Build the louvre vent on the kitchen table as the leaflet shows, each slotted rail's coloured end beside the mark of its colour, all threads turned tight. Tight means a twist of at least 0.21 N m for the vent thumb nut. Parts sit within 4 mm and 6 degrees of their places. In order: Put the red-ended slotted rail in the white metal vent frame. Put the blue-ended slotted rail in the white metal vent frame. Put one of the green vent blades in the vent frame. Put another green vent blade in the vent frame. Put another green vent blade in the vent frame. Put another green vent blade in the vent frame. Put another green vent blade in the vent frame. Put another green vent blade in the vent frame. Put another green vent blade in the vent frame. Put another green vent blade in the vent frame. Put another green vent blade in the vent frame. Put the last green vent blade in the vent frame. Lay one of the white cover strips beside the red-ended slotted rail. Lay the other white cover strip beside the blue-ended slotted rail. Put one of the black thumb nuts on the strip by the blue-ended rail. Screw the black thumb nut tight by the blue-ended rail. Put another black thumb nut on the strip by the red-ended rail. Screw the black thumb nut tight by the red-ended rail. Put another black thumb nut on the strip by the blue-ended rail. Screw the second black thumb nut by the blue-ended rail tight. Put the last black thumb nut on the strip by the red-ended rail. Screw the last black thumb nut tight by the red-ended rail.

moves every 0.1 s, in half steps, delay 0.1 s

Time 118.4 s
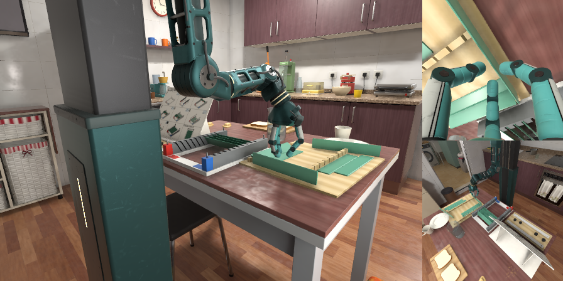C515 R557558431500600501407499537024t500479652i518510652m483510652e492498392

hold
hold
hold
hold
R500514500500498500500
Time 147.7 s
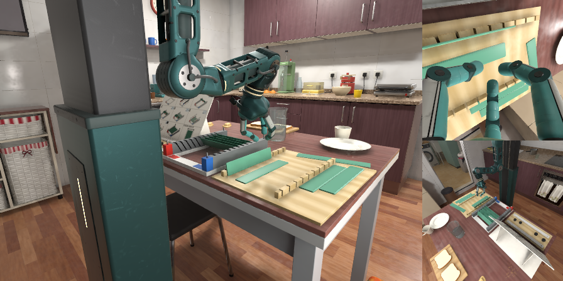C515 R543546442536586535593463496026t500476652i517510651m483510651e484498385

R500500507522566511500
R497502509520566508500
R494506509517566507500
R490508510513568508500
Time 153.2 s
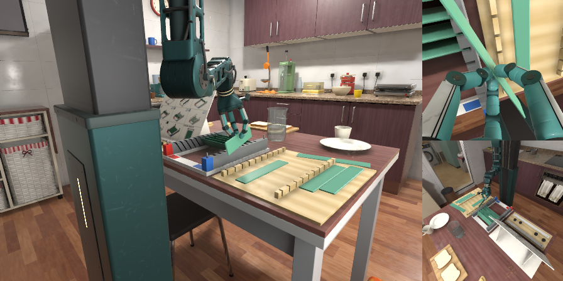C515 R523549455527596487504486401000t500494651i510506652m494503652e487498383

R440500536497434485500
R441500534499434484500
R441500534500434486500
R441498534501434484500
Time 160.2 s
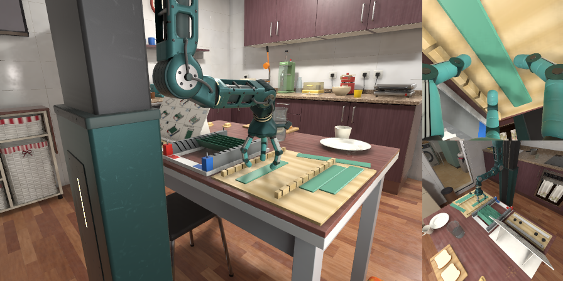C515 R542569438500600500470500405069t500457653i537521652m463521653e483498384

R500520500
hold
hold
Rt500506500i496498500m504498500
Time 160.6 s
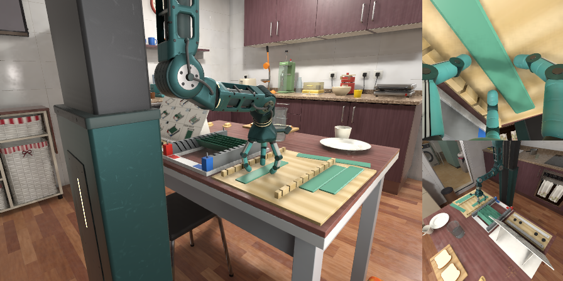C515 R542572438500600500470500405069t500457653i537521652m463522652e483498385

hold
Rt500506500
Ri496498500m504498500
Rt500503499
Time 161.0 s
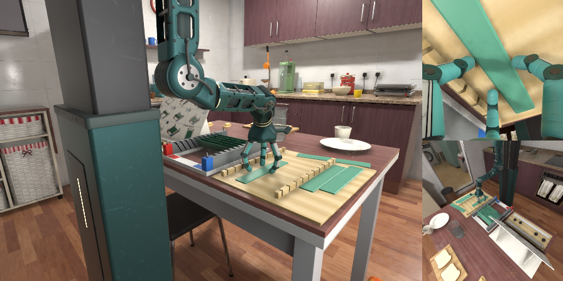C515 R542572438500600500470500405062t500463653i534520652m465520652e484498385

Rt500506498i493496498m508496498
Rt500509497i490494497m510494497
Rt500509498i490494497m511494497
Rt500507499i491495498m509495498
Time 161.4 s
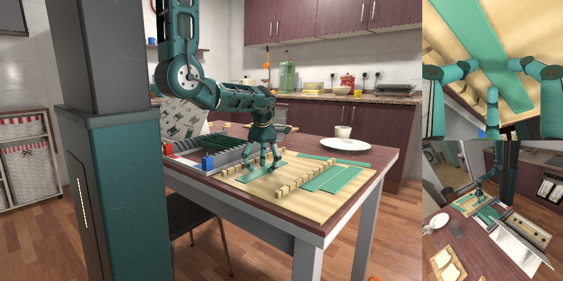C515 R542572438500600500470500405048t500469651i528516651m471517651e483498385

hold
hold
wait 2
R500492500498498501500
R501480497
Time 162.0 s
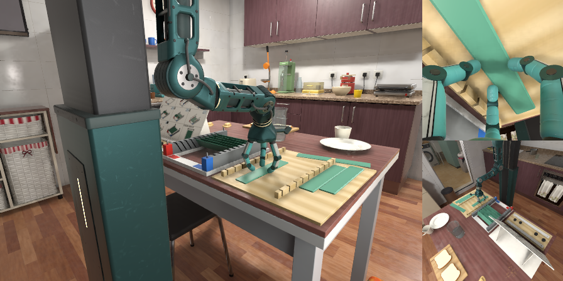C515 R542572438500600500470500405045t500472651i529517651m474515651e483498385

R502460499
R498446501501498502500
R484436509501488502500
R465438517500474500500
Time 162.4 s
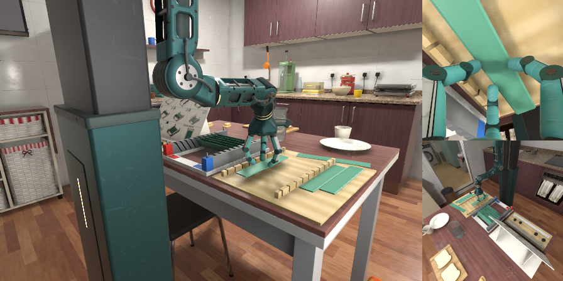C515 R542565437500600500471500404044t500472651i529517652m475515651e482498384

R440456529500454500500
R422476539498440501500
R410488542498432501500
R409490544501430502500
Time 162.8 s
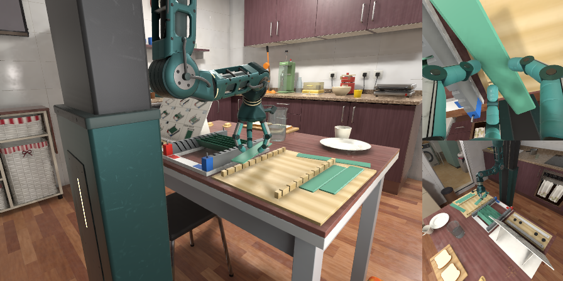C515 R533556442500600500494500400044t500472651i529517652m475515651e481497382

R409490544501428502500
R411490544501428502500
R410490545501428502500
R410490545499430503500
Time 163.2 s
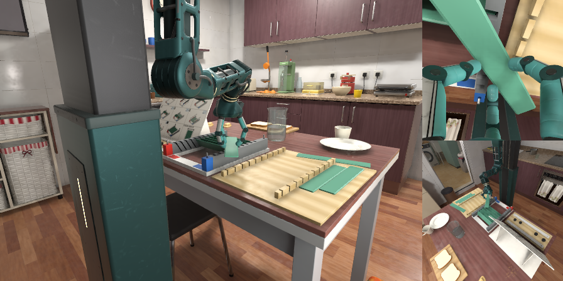C515 R512554451501600499548499412044t500472651i529517652m475515651e484498381

R410490545499430503500
R411492544501430502500
R415500542501434502500
R424508538499440503500
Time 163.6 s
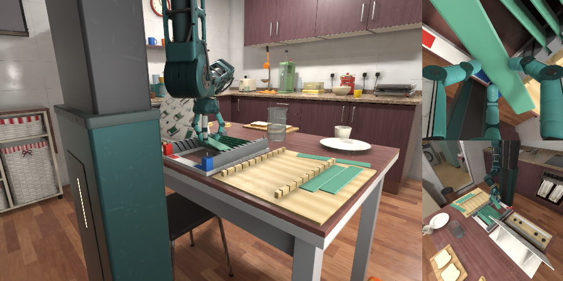C515 R494552460501600499584499446044t500472651i529517652m475515651e489498388

R451522524499462503500
R477530513501482502500
R494524502
R500508500
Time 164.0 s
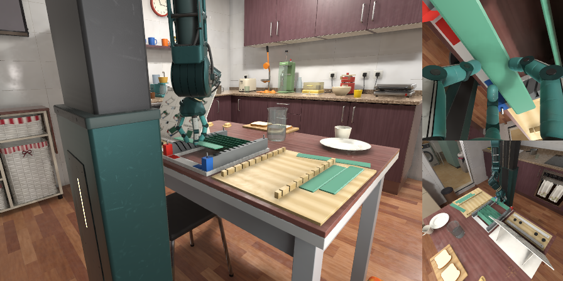C515 R483556465501600499596499472044t500472651i529517652m475515651e490498395

hold
hold
R500506500t500506498i487493496m508495497
R500510500502502499500t500514494i478487490m517490492
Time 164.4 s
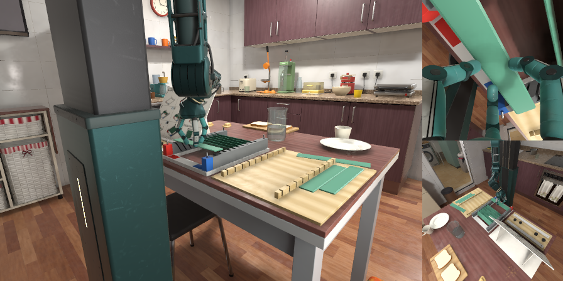C515 R483557465501600500596499473044t500472651i529517652m475515651e490498395

R500514500503502498500t500519491i471483485m524486487
R499512498t500517492
R501508497504500499500t500506497i478487490m514492493
R502504499t500489502i493496497m496502501
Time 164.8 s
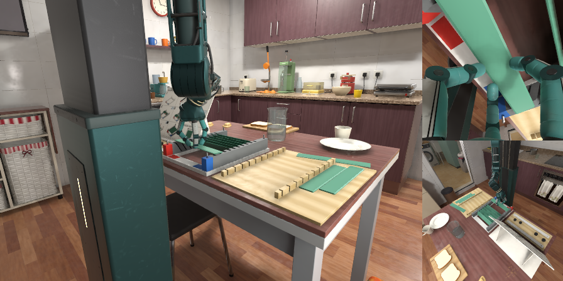C515 R483559465502600501596499472037t500480648i531518652m479512649e490498394

Rt500478504i505503500m484509504
Rt500475504i507504500m481511504
Rt500481503i510506501m482511503
Rt500494501m493504501
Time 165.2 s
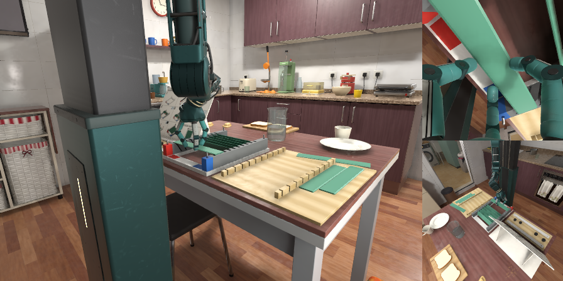C515 R483560465502600503596499472058t500462652i533519652m469518652e490498393

Ri502501500m499501500
Rt500503500
hold
Rt500501500
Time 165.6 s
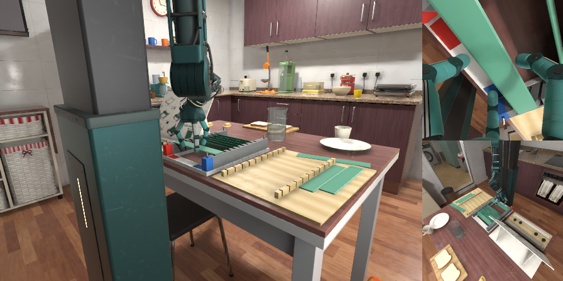C515 R483560465502600503596499472072t500456653i538522652m462522652e490498393

hold
hold
R500484500
R497470499498498497500t500503500i498499500m502499500
R496472498495484486500t500509500i493496500m507496500
